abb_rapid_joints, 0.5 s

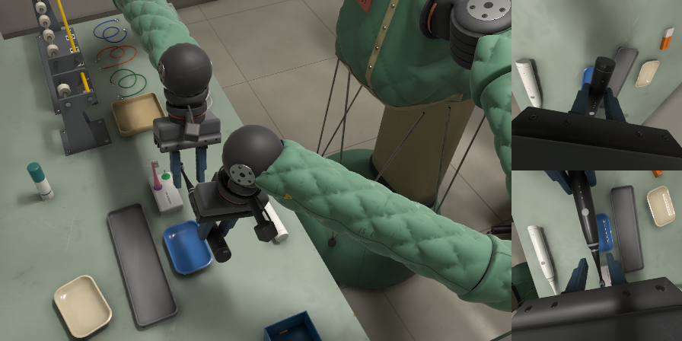R joints 89 15 -82 102 -101 79 -1, 717 213 140, 19 29 -94, 98 -6 18, 34. L joints 71 65 -60 118 82 -86 -47, 726 342 143, 28 -18 -94, 95 -8 30, 27. Torso joints 535. Camera 884 807 869, -30 -58 -76, -89 46 0
T_ROB_R: MoveAbsJ [88.7,14.7,-82.3,101.8,-100.7,79.4,-0.8], vmax, fine, tool0;
T_ROB_R: g_MoveTo 34.2;
T_ROB_L: MoveAbsJ [70.9,65.4,-59.7,117.6,82.5,-86.0,-46.9], vmax, fine, tool0;
T_ROB_L: g_MoveTo 27.1;
Set_torso [535.4];

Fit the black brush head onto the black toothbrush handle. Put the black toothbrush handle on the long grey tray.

T_ROB_R: MoveAbsJ [91.6,15.4,-79.6,102.4,-97.1,82.2,-0.8], vmax, fine, tool0;
T_ROB_L: MoveAbsJ [70.9,65.4,-59.7,117.6,82.5,-85.9,-46.9], vmax, fine, tool0;
T_ROB_L: g_MoveTo 0.0;
